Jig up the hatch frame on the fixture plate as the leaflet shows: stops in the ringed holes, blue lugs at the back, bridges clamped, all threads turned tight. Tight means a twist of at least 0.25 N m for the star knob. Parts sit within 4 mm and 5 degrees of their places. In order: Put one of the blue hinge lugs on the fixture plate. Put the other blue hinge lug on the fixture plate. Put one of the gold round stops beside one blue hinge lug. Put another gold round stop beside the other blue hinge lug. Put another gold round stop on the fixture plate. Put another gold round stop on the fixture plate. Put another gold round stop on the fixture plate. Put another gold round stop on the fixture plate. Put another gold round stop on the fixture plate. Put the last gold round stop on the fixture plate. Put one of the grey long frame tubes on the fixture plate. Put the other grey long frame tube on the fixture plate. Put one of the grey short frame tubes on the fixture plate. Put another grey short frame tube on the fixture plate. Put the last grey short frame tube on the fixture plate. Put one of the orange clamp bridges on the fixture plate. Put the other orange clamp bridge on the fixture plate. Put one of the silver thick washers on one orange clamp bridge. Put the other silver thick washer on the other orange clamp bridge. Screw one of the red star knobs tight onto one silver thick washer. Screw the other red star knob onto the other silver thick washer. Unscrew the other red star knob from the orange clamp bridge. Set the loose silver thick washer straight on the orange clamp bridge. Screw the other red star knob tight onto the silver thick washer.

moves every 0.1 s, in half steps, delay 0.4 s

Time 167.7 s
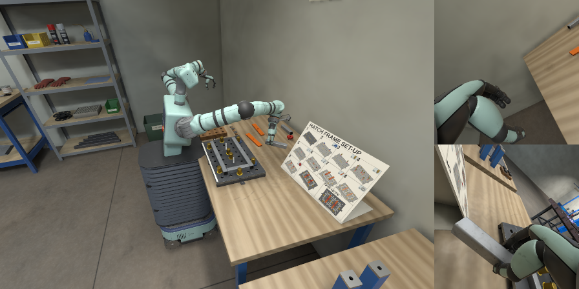C533 R562670515501600500440501420019t512523604i519554605m504556605e521608487 L474632664500600499418500443045t513490604i517433605m503431605e387610675

R429494492501582502500
R429496492501582502500t506535483
R430496494501582502500
R429496496501582502500
R429498501502584503500
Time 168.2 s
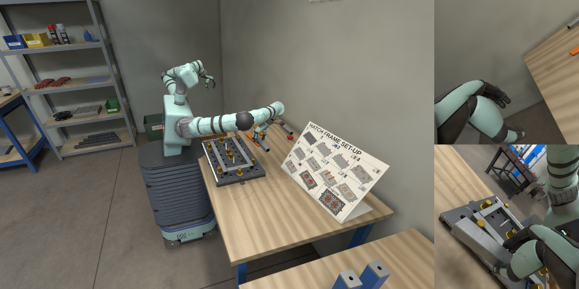C533 R544667513501600500401501485019t512523604i519554605m504556605e516617465 L474632664500600499418500443045t513490604i517433605m503431605e387610675

R431500507502584503500
R435508511501582502500
R439516514501580502500
R448524513502572503500
R459530512502558503500
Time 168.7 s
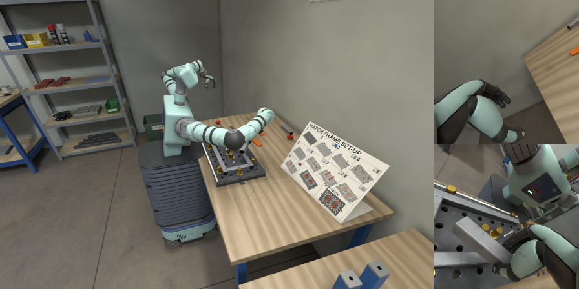C533 R526668513501600499419501559019t513523604i519554605m504555605e500622442 L474632664500600499418500443045t513490604i517433605m503431605e387610675

R473524509503536501500
R486516503503518501500
R493508499
hold
hold
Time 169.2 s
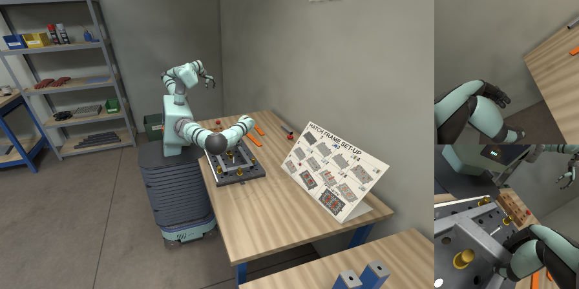C533 R512674516500600499470501595019t513523604i519554605m504555605e485617433 L474632664500600499418500443045t513490604i517433605m503431605e388610675

hold
R497504502500504500500
R495512503500506500500
R496518500
R497518499
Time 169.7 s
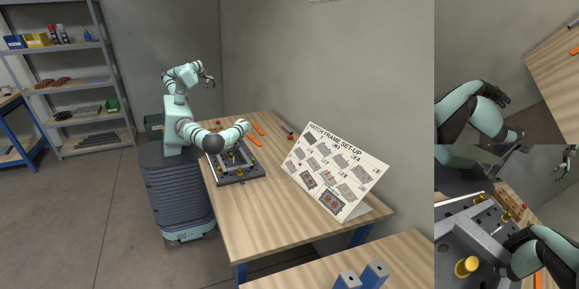C533 R511676516500600500475500597019t513523604i519554605m504555605e484617433 L474632664500600500418500443045t513490604i517433605m503431605e388610675

R496510498
R494502497
R496508500498500508500
R501516502495500516500
R503518501495500516500
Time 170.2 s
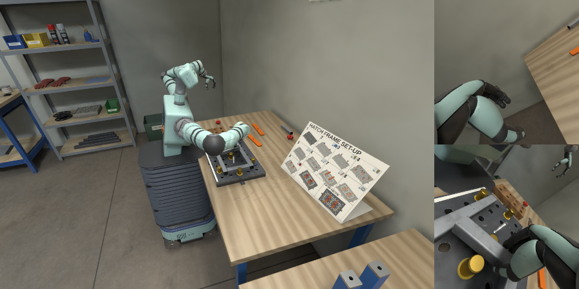C533 R511681516500600500477500597019t513523604i519554605m504555605e484618433 L475632664500600500418500443045t513490604i517433605m503431605e388610675

R503518501496500509500
R500516500
R497510499
R497504499
hold
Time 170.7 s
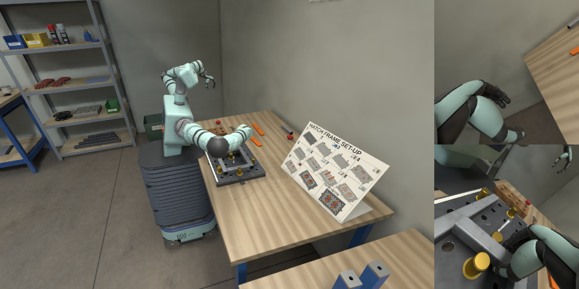C533 R511686517490599497477500597019t513523604i519554605m504555605e489623434 L475632664500600500418500443045t513490604i517433605m503431605e388610675

hold
hold
hold
Rt503519494i498487496m500494498
Rt499500500i500499500m500499500
Rt500499500i500501500m500501500
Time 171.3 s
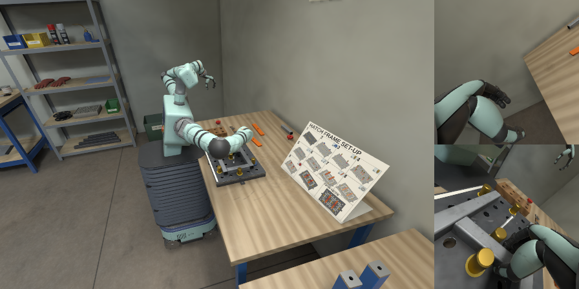C533 R511688517490599497477501597019t513523604i519554605m504555605e490624435 L474632664500600500418500443045t513490604i517433605m503431605e388610675

Rt500499500i501501500m500502500
Rt500499500i501502500m500502500
R497496499t500498500i500503500m500503500
R497486499t500493499i500508499m500508500
R497470499t500498499i499502499m500502500
R499450498500496500500t500495500i499506500m500506500
R500434496502488499500t500494500i499507500m500507500
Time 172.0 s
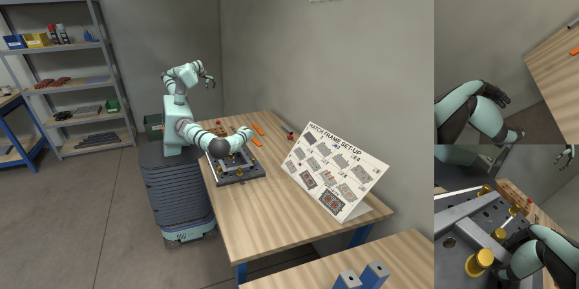C533 R511688517490599497477501597024t513520605i519557606m503558605e490624435 L474632664500600500418500443045t513490604i517433605m503431605e388610675

R501434490502466499500m500506500e508482509
R504442482500440500500e529494518
R509450474500420500500e544508526
R509456472502406499500
R508460470502400499500
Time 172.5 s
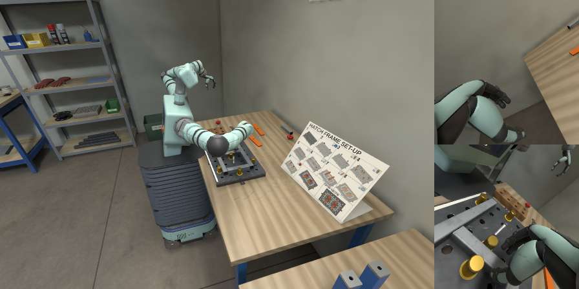C533 R511677516491600497470500595040t512513604i518566605m503566605e489619435 L474632664500600500418500443045t513490604i517433605m503431605e388610675

R508460470500398500500
R507460471500400500500
R506460469500400500500
R507458468500398500500
R508458470500398500500e503426533
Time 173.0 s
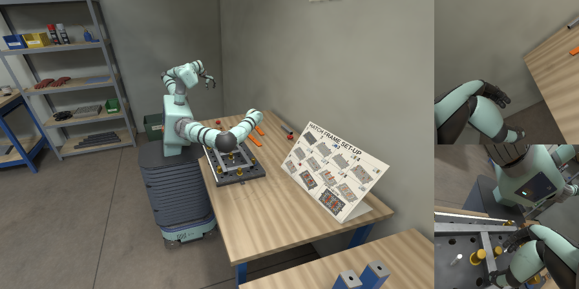C533 R514664508497600493410500543045t513510604i518568605m503568605e501620444 L475632664500600500418500443045t513490604i517433605m503431605e388610675

R508460470500400500500e482398533
R507460468501400502500e463392528
R508458466498398501500e452408516
R508458466498398501500e447434500
R511458466498400501500e444460481
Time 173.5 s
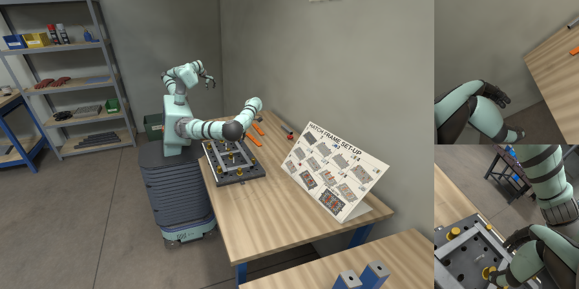C533 R517654500503600496413501451045t513510604i518568605m503568605e502604452 L475632664500600500418500443045t513490604i517433605m503431605e387610675

R510458465498400501500e440486463
R510458465499398503500e442518446
R511458466497398502500e450552432
R509460467496400500500e458582430
R510462469498402501500
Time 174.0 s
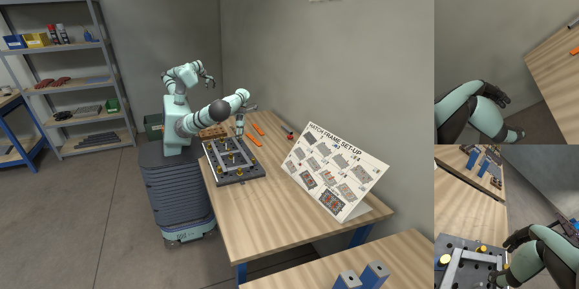C533 R519643492503600500490501401045t513510604i518568605m503568605e487589448 L474632664500600499418500443045t513490604i517433605m503431605e388610675

R508472470497414502500
R505482476497432499500e460566465
R501494486497458499500e470536480
R499504494497480499500e483516491
hold
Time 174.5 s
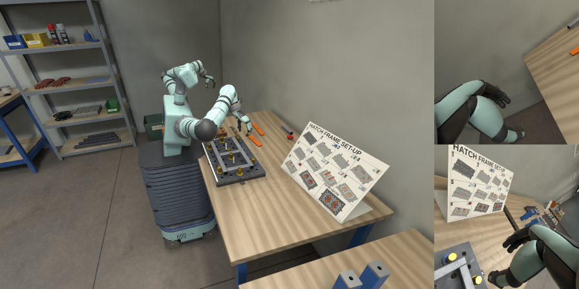C533 R522632483500600501575501434045t513510604i518568605m503568605e474610431 L474632664500600499418500443045t513490604i517433605m503431605e388610675

hold
hold
hold
B500499497
B500496489
